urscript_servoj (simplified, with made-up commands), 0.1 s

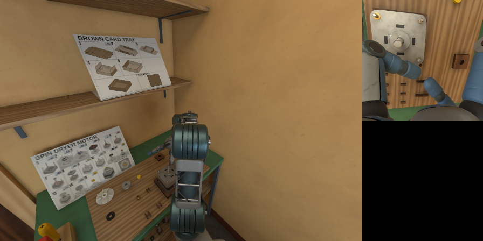R joints -8 34 4 112 -32 62 22, 549 -16 159, 8 24 -97, 94 -33 0, 13, tips 0 -17 128, 123 0 139, 0 16 128, -123 0 139. Torso joints 580. Base. Camera 23 130 728, 80 -33 -50, -38 -92 0
servoj([-0.1423, 0.5923, 0.0734, 1.9554, -0.5581, 1.0776, 0.3882])
rq_move(234)
set_thumb([0.000, -0.017, 0.128])
set_index([0.123, 0.000, 0.139])
set_middle([0.000, 0.016, 0.128])
set_ring([-0.123, 0.000, 0.139])
set_torso([0.580])
set_base([0.000, 0.000, 0.0000])

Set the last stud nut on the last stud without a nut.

servoj([-0.0842, 0.5963, 0.1102, 1.9193, -0.5348, 1.1156, 0.3362])
rq_move(235)
set_thumb([0.000, -0.016, 0.128])
set_ring([-0.123, 0.000, 0.138])
set_base([0.000, 0.000, -0.0006])
